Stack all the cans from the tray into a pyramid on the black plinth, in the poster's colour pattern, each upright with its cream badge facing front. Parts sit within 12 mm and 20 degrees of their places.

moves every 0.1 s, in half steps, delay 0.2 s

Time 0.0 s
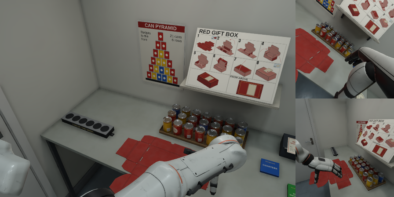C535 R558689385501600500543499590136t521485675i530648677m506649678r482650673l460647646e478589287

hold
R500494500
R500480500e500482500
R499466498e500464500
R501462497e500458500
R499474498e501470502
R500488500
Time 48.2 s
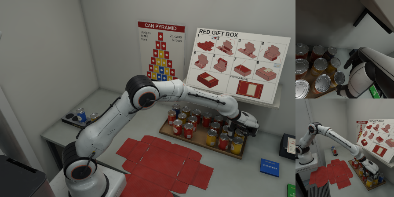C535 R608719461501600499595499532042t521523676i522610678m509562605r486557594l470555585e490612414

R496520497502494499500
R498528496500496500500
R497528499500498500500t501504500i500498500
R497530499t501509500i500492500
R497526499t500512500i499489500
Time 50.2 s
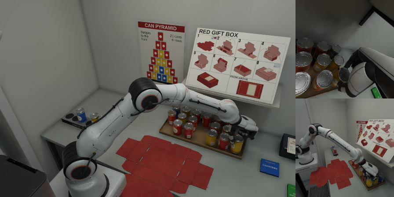C535 R608724461501600499590499544027t521534676i522601678m509563590r486558581l469559573e492615413

R488482479501460502500
R486490476501454502500
R482494471503448501500
R479496466503446501500
R476494463504450503500
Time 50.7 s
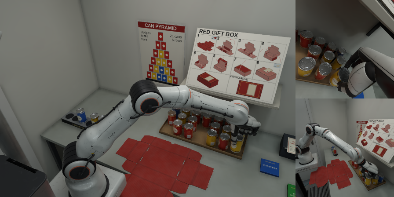C535 R605718456501600499568500573028t521534676i522601678m509564589r486560580l469559572e493614407

R469490468504454503500
R447482481502462504500
R421474497502470504500
R400468514501480502500
R389468528499486503500
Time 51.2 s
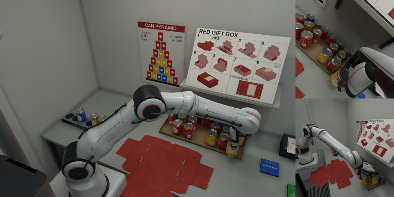C535 R595716449502600500532499595028t521534676i522601678m509564589r486560580l469559572e495615401

R382466536
R381468538500496504500
R377468545
R375468548
R375468550
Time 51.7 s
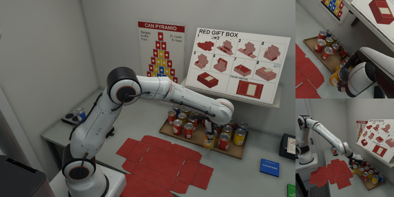C535 R566708458502600501523499597028t521534676i522601678m509564589r486560580l469559572e476597402

R375470550
R376472552
R375472554
R375472554
R377472554t504531491i503469491r500501499
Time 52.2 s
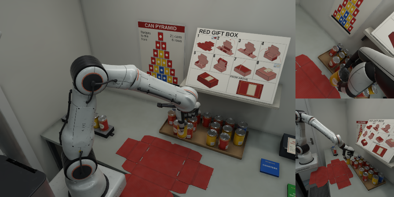C535 R532701472501600501523499597028t521534676i522601678m509564589r486560580l469559572e451585401

R377474554
R379476553
R380476555
R382476554
R380478555
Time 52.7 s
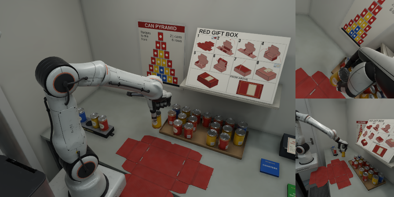C535 R499695487501600500523499597028t522534676i520601677m509564589r486561580l469559572e430581394

R382480554499500503500
R383482553
R388484553501498502500
R389486550
R389486550
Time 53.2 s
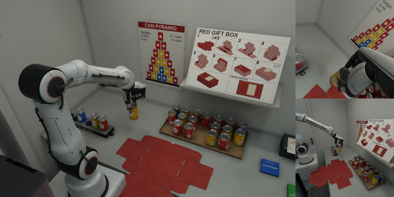C535 R467690502501600499523500597028t522534676i520601677m509564589r486561580l469559572e423581386

R387488551t501531492
R385490552
R382492554
R380494555
R377496554
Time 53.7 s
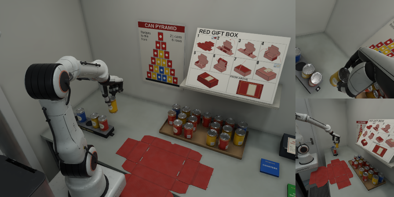C535 R436687516501600500523500597028t521534676i520601677m509564589r486561580l469559572e426581388

R376498552503500501500
R379498548
R379498548
R379498548
R378498546
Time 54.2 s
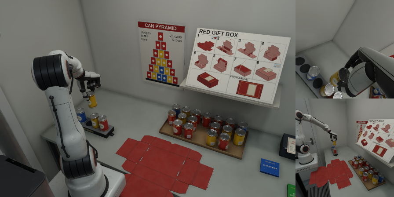C535 R402687531501600500523500597028t521534676i520601677m509564589r486561580l469559572e423582403

R384498544
R393500540
R422512528
R454528515
R480556505
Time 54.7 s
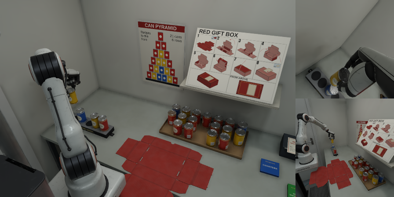C535 R370688543501600500523500597028t521534676i520601677m509564589r486561580l469559572e411588421

R497580499t501530492i505470492
R505598497
R505600497
R505578496
R503546496
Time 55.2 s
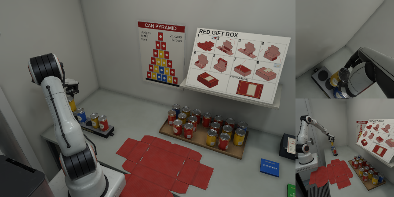C535 R366708545501600500523500597028t520534676i521601677m509564589r486561580l469559572e405593430

R504518498
hold
hold
hold
Rt503531492
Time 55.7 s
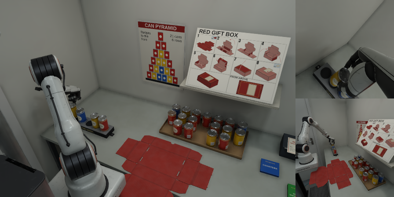C535 R366717545500600500523500597028t520534676i521601677m509564589r486561580l469559572e403596435

hold
R503496496
R505496496
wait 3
R505506496t503530492
R508516494
R506520495
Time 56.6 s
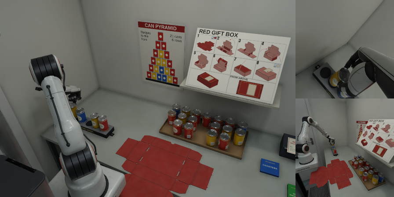C535 R367717544500600501523499597028t520534676i521601677m509564589r486561580l469559572e403596434

R504516498
R502512499
R501508497
R501502497
hold
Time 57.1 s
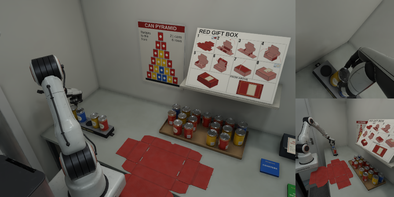C535 R368722544500600500523500597028t520534676i521601677m509564589r486561580l469559572e403597436

hold
R503498496
R501496497
R499496498
R497496499
R497500499
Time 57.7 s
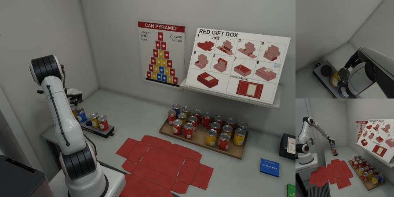C535 R368722544500600500523500597028t520534676i521601677m509564589r486561580l469559572e403597436

R499504498
hold
hold
hold
R502502499t502515497i502484497
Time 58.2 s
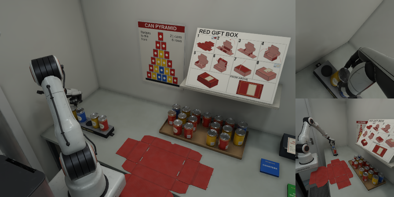C535 R367723544500600501523499597028t520533676i521601677m509564589r486561580l469559572e402597436

Rt500499500i500499500
R501502497i500501500
Rt500499500i500502500
Rt500499500i500502500
R501498497t500498500i500502500
R502484499t501491500i501507500m500499506r500497504l501498504
R504466498501502502500t501492500m500499508r500495505l500498504
R516448497499510503500t501495500i500504500m500499508r500498508l501498508
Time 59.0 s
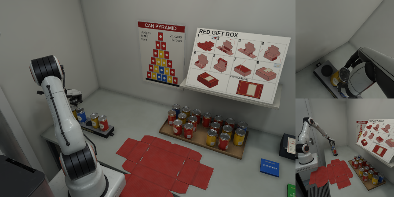C535 R367723544500600500523500597032t520531676i521605678m509564589r486561580l469559572e402597437

R538438495499520503500i500499500m499500508r500499505l501498506
R568436494501536502500m499499508r500500504l500500504
R598444491502548504500r500500503l500500502
R615464490502554504500m500500503r500500503l500500503
R626482487502556504500r500500503
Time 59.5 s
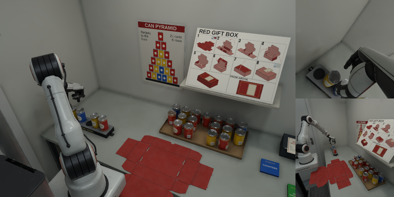C535 R375710544498600501538500593041t521523677i521610678m509562602r486557589l469556581e407593430

R628494486501558502500m500500501r500500503l501500502
R628496486503558501500l501500501
R627500484504558500500
R629500483504558498500
R627500484502556499500
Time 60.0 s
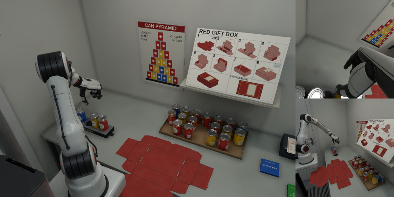C535 R407705541494600506579501562041t521523677i521609678m508562605r486557593l470556584e415590427

R626500485504556498500
R627500482504558498500
R627500482504556498500
R627502482503556496500
R625502483505556496500
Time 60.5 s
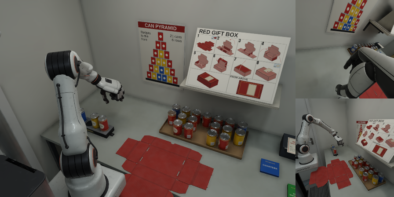C535 R442705537497599512599502513041t521523677i521609678m508562605r486557593l470556584e421591431

R627504482505556496500
R624508481505556496500
R624514481505556496500
R624518481504554494500
R621520480502554495500
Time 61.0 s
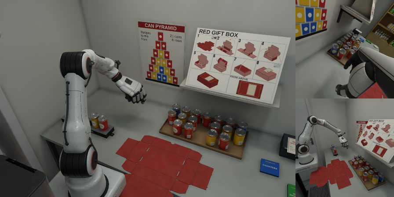C535 R476706533505599516592502462041t521523677i521609678m508562605r486557593l470556584e431596440

R621524480502554495500
R619528481504552494500
R613530482504550494500
R592528485502540495500
R572528488502530495500
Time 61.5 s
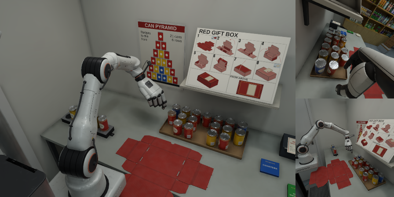C535 R506711529515598514565501424041t521523677i521609678m508562605r486557593l470556584e446609453

R542522491502518495500
R520518495501508497500
R505508497
hold
hold
